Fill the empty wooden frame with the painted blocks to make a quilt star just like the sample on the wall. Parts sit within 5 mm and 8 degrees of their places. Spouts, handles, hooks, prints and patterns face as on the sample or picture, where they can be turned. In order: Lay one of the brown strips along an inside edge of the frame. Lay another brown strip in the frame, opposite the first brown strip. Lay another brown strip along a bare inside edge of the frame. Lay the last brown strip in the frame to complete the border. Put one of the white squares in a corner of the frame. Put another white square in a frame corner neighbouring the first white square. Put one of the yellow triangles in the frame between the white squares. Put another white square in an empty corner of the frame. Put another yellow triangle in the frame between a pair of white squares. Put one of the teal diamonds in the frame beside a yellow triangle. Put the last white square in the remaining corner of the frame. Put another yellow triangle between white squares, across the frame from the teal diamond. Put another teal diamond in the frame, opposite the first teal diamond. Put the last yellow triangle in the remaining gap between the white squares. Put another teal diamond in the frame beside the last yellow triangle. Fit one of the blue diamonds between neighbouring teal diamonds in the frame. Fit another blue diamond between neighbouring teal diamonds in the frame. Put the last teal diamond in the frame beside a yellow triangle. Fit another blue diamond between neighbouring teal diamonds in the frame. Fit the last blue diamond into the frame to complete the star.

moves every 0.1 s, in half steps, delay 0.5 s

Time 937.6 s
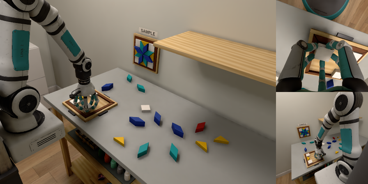C531 R436663482500600500481500598051t500469647i530491647m521529647r481528647l470490647e406519430

hold
R502500498
hold
hold
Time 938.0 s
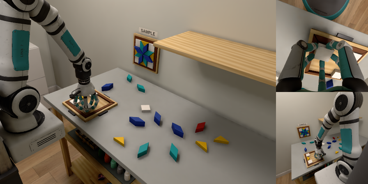C531 R436663482500600500480500598051t500469647i530491646m520530647r480527647l470490647e406519430

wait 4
R502504498500498500500
R504508498500494500500t500503499m496493498r505496498l502503499
R502508498
R500506498
R500510498
R502514498
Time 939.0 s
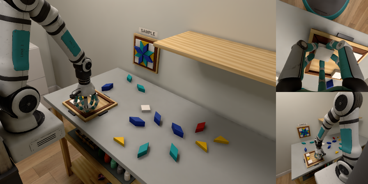C531 R436664482500600500480500598051t500469647i530491646m520530647r480527647l470490647e406519430

R502510494
R500504492
R500500492
hold
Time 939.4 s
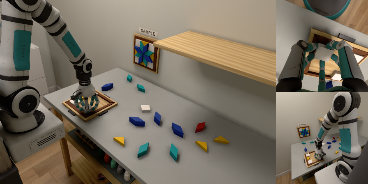C531 R436666482500600500478500597051t500469647i530491646m521529647r481528647l470490647e407520432

hold
R500500498
Rt500502499i497502499m496495498r503496498l502502499
Rt500501500i499501500m499498500r501499500l501501500
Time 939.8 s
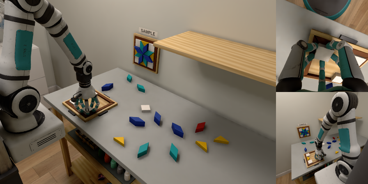C531 R436668482500600500478500597051t500469647i530491646m521529647r481528647l470490647e408520433

Rt500499500i501500500m500501500r500501500l499500500
Rr500501500
Rt500499500i501500500m501501500r500501500l499500500
Rt500499500i501500500r499501500l498500500
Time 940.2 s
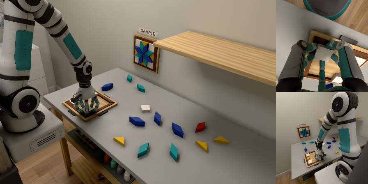C531 R436668482500600500478500597051t500469647i530491646m521530647r480528647l470490647e408520433

Rt500497500i503499500m502502500r498502500l497499500
hold
Rt500497500i502499500m501500500r499501500
Rt500498499i500499500m499498499r501499499
R502496498m498497499r501498499
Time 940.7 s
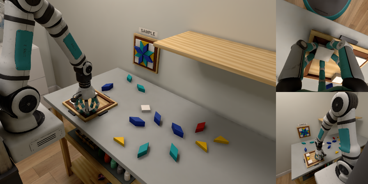C531 R436668482500600500478500597054t500468647i531491647m522531648r480529647l469490647e408520433

R504486494500498500500m498497499
R509474488500494500500t500502500i498500500r501498500l502501500
R529474467502484500500t500504500i496501500m497496500r503496500l504501500
R552482446502476500500t500501499i498501499m499498499r501499499l503501499
R567492429500470500500t500503499i494502498m496495498r503496498l506502498
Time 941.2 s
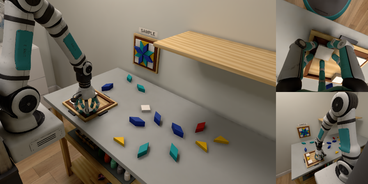C531 R436668482500600500478500597059t500464647i534490647m523532647r478530647l466489647e408520433

R573498425498464498500t500502500i499500500m499498500r501498500l502501500
R575500423498464498500t500501500i498500500m499498500r501498500l502501500
R575498423500464498500t500502500i497501500m498498500r501498500l503501500
R575498423500464500500t500499500i501500500m500501500r499501500l499500500
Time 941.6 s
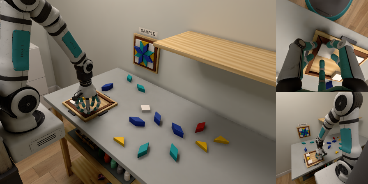C531 R441664477500600501470499595052t500467646i532490647m521528647r480527646l468490647e407519427

R575500423498464498500t500502499i497501499m498497499r502498499l503501499
R575500423498464498500t500500501i502499501m501501501r500501501l498499501
R573500423498464498500
R571498427498466498500m501501501r499501501
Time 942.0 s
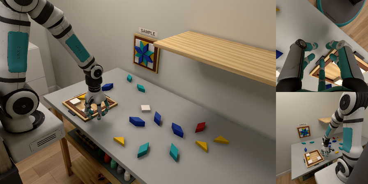C531 R456663462500600501447499585047t500468646i529490646m519526646r482525646l471491646e411518422

R563500433498468498500
R552502446500474498500
R540504458500480500500
R525508475498488500500
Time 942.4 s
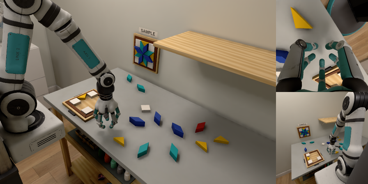C531 R472663446500600501427499568045t500469646i528491646m518525646r482525646l472491646e417520419

R510512490
R502508498
R500502500500500498500
hold
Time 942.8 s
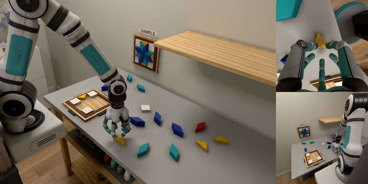C531 R484664433500600501414499551047t500469647i529490647m519525647r482525646l471490647e424521416

hold
hold
hold
hold
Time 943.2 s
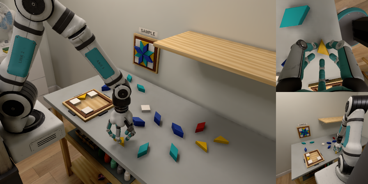C531 R487665430500600500412500548047t500469647i529490647m519525647r482525646l471490647e426522417

hold
R498500500
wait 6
R500504496
R500512496500498500500
R500520496
R500522498
R500518498
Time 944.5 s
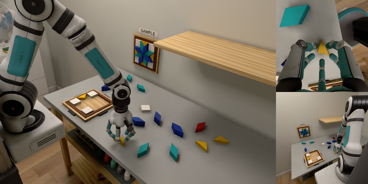C531 R486666431500600500412500548047t500469647i529490647m519525647r482525646l471490647e426522417

R500514498
hold
hold
hold
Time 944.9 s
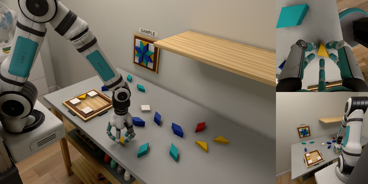C531 R487669430500600500412500547047t500469647i529490647m519525647r482525646l471490647e429524417

Rt500504500i497501500m498497500r502498500l504501500
Rt500506500i495502500m497496500r503496500l505502500
Rm497496500l505502500
Rt500506500i495502500m497496500r503496500l506502500
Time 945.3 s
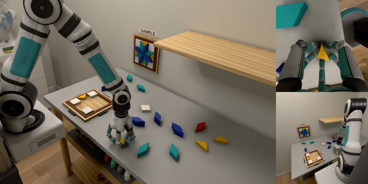C531 R487671430500600500412500547047t500469647i529490647m519525647r482525646l471490647e431524418

Rt500505500i495502500m497496500r503496500l506502500
Rt500505500i495502500m499500500r503496500l503501500
Rt500501500i495502500r499500500l500500499
Rt500503498i497501498m496496498r502497498l505502497
Rt500504498i495501497m495493497r504495497l508503497
